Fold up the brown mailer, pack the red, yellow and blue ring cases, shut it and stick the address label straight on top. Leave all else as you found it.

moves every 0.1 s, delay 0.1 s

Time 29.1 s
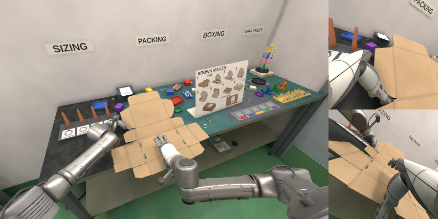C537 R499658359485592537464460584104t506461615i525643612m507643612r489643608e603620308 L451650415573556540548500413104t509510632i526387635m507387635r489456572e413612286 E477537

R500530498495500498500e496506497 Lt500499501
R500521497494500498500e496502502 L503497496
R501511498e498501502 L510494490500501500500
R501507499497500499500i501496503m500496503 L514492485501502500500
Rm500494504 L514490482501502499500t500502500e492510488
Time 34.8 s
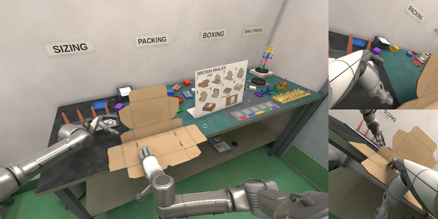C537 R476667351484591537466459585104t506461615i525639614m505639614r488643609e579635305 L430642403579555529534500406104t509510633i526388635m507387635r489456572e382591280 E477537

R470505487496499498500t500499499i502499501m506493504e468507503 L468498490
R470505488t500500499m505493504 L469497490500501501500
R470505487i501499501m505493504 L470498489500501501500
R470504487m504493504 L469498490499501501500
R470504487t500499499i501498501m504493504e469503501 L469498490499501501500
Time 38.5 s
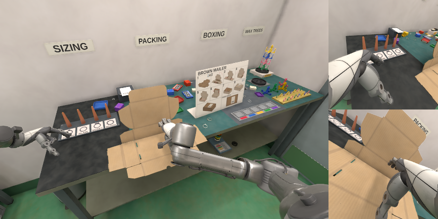C537 R506642375495599514470485594104t506461615i525643612m507643612r488643609e595621315 L383636364565576502518487403104t509510633i526388635m507387635r489456572e357577252 E477537

R554499520496502499500 L503496474495504504500
R554499520497503499500e536473491 L503497476495504503500
R553499520497503499500 L503497480496504503500
R553501520498503499500 L502497487
R553502520498503499500 L501499495499501501500
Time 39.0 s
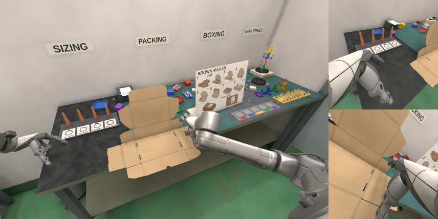C537 R534642385498600508474492596104t506461615i525643612m507643612r488643609e615608310 L384635352559580492513481403104t509510633i526388635m507387635r489456572e353570245 E477537

R553502521498503499500
R549501520
R532500512500502499500
R512499503500501499500
R501499499
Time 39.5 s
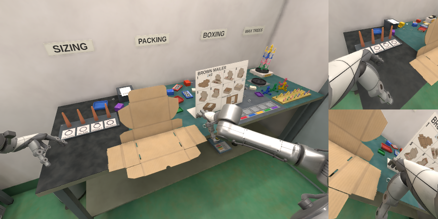C537 R556643394499600505477495597104t506461615i525643612m507643612r488643609e626597304 L384634351559580491513480403104t509510633i526388635m507387635r489456572e352569244 E477537

R499499499
hold
hold
Rt500500501i500499502
Rt500505505i500492509m500496505r500491505
Rt501514511i500484516m500487512r498451513
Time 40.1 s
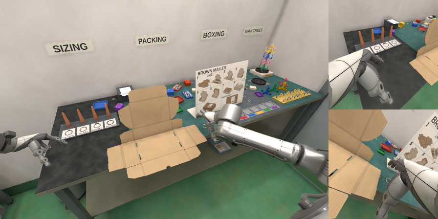C537 R556643394499600505477495597104t506461615i525642613m507643612r488643609e626597304 L384635351559580491513480403104t509510633i526388635m507387635r489456572e352569244 E477537

Rt502523515i501477519m500482517r499413492
Rt502522513i501480514m500481516r501415461
Rt502516508m500481512r503449451
Ri500491504
Rm500492503
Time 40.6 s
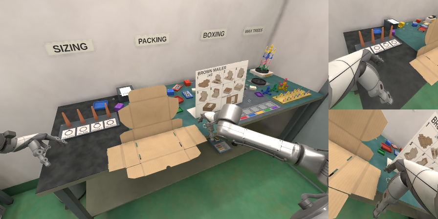C537 R556643394499600505477495597104t508486632i526617633m507621632r488546583e626597304 L384635351559580491513480403104t509510633i526388635m507387635r489456572e352569244 E477537

hold
R500506508r500500499
R501517524
R501524529 L500499499
R500524518
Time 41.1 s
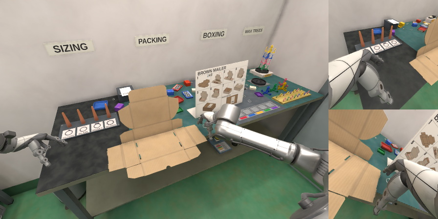C537 R556647399499600505477495597104t509490633i526613635m507613635r489543571e624599307 L384634351559580491513480403104t509510633i526388635m507387635r489456572e352569245 E477537

R496517505
R491507497
R486501495501499500500
R483500495
R483500496500498500500e492503507
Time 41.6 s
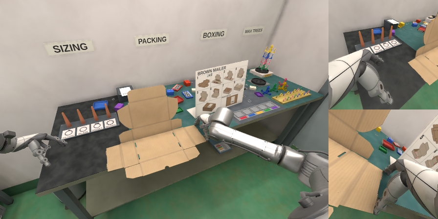C537 R552654403499600506476494597104t509490633i526613635m506613635r489543571e618605309 L384634351559580491513480403104t509510633i526388635m507387635r489456572e352569244 E477537

R483500497m501499500
R487500497499498501500
R493500497m502499500
R498500498
Ri500499500
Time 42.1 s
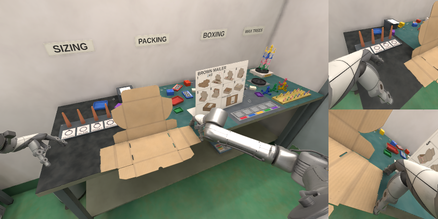C537 R546654402499600505474494597104t509490633i525613635m506613635r489543571e616606311 L384635351559580491513480403104t509510633i526388635m507387635r489456572e352569244 E477537

hold
R493500496
R482500492
R473500489500499499500
R469500488500498499500i501499501
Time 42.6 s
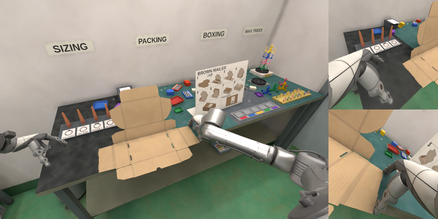C537 R541654400499600506474494597104t509490633i525612635m507613635r489543571e613608312 L384634351559580491513480403104t509510633i526388635m507387635r489456572e352569244 E477537

R469500488
R470500488
R470500488499499501500i502498500
R470500488499498500500m500500501
R470500488
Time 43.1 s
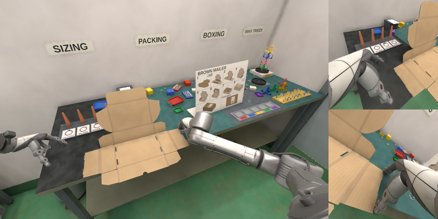C537 R527654395499600506473494596104t509490633i525612635m508613635r489543571e606613314 L384634351559580491513480403104t509510633i526388635m507387635r489456572e352569244 E477537

R469500488e480508509
R470500488499498500500i501496501m500499500
R472500488i500494502
R476500490i500492502m500498500
R481501491i500492502m500499500
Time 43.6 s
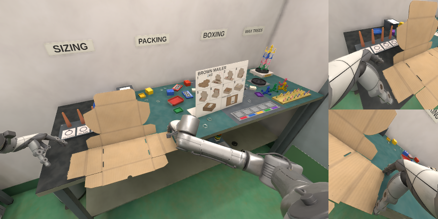C537 R512654389499600505471495595104t509489633i526610635m507613636r489543571e596618317 L384634351559580491513480403104t509510633i526388635m507387635r489456572e352569244 E477537

R487501493i500493502
R494501497t500502501i500493502m500501500
R498501499i501492502
hold
Rt500503501
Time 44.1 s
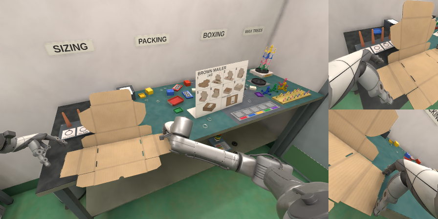C537 R506654387499600506471494595104t508488632i524606636m507613636r489543571e592620318 L384634351559580491513480403104t509510633i526388635m507387635r489456572e352569244 E477537

Rt500504501 L507503506499500503500
L519509518498501508500
L527514526497501511500
L528515527497501512500
L521516518498501509500
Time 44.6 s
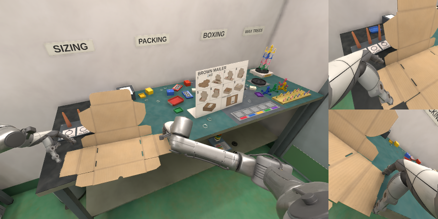C537 R506653387499600506471494595101t509491633i525604637m507613636r489543571e591620318 L392640360548587487514478404104t509510633i526387635m507387635r489456572e357571256 E477537

R501502498 L512516507
Rt500499500i501495501 L504517499
L502518497
R501502499499500500500i501495501 L502514493
R501502499t500499500 L504506488
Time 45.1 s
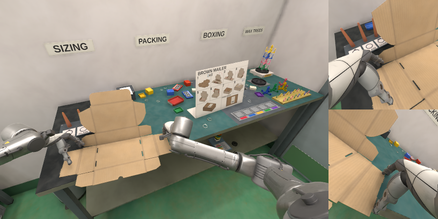C537 R506653387499600506471494595102t509491633i525605637m507613636r489543571e592620318 L396648362545588486514478404104t509510633i526388635m507387635r489456572e360575259 E477537

L505502483
R500502499i501496501 L506502481m499503501
R500502500 L506502481m499505501
R500502501 L506502480e495497491
L507502480m499508501
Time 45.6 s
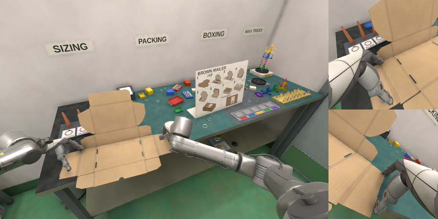C537 R506653388498600506470494595103t509489633i526604637m507613636r489543571e591620318 L398649354544589488515479403104t509510633i526388635m507381634r489456572e357576253 E477537

R499502500i500498500 L507502480m499510502
R499502500i499499500 L507502483m499511502
Rt500503501i498501500 Lm500513502
Ri497501500 Lm501514502
R500503500t501504501i497501499 Lm502514502
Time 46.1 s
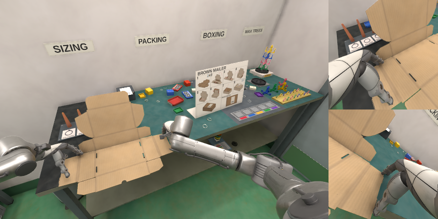C537 R506653388499600506469494595104t508487632i527602637m507613636r489543571e592619319 L399649348544589488515480403104t509510633i526388635m505383634r489456572e354575247 E477537

Ri497502499 Lm502514503
Rt501505502i497503499 L503502495
Ri498500501 L505503492m502513502
Rt501506502 L506503490m503512502
Rt501507502i499500500 L507503489
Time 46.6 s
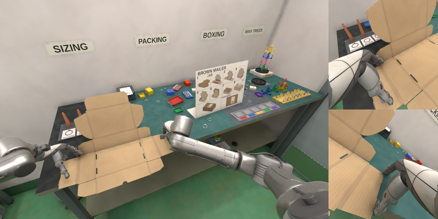C537 R506653388499600505468495595104t508488632i525604637m507613636r489543571e592619319 L400649347544589488516480403104t509510633i526388635m506388635r489456572e354575247 E477537

Ri499502499 L506503491
Rt501507502i499504499 L505503494m502509501
Rt501507502i499506498 L504503496
Ri499508497 Lm502508501
Rt501508502i499508497
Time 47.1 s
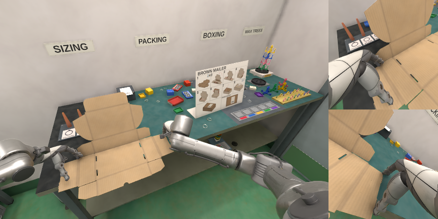C537 R506653388499600505469495595104t509488632i524605637m507613636r489543571e591619319 L400649345544589488516480403104t509510633i526388635m507389636r489456572e354575245 E477537

R499498497i500509497 L500497498
R498487494501502501500t501508502i500510497 L494486501m502507501
R496481481504501502500i501508498 L494476499
R493482462507500502500t500499500i502503499 L501471491498501500500m499495499
R493491446510499503500t499495499e509517474 L510475483495502501500m498492499
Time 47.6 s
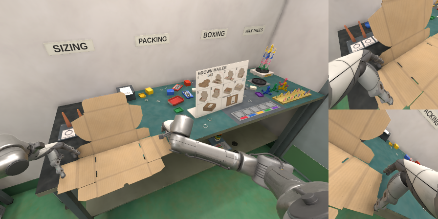C537 R505648382498600508469492595101t510496634i524614634m507613636r489543571e592619318 L399643344544589486515478404102t509510633i526388635m509396637r489456572e353571244 E477537

R495500439512497505500t499494499e514521463 L514482481492504501500
R497506439514495505500e517523454 L514488483489506501500
R498509439514494505500e517522449 L514490485488506501500
R494510441514494506500e513520447 L520492491488505503500m500499500
R487512442515494507500e506521446 L531496501487504506500
